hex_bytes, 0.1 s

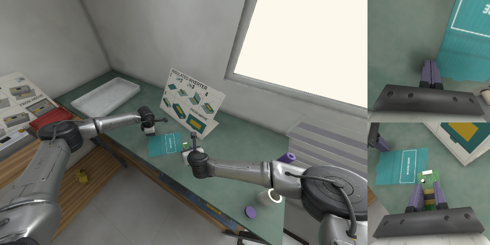R 24 578 299, -23 67 71, 95 0 31, 23. L -200 643 446, 0 100 0, 18 0 -98, 0. Base. Head 27 50. Camera 655, 0 77 64, 100 0 0

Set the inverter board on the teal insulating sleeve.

82C7D48288438037C4E047D1871800808803776F25800800800800800
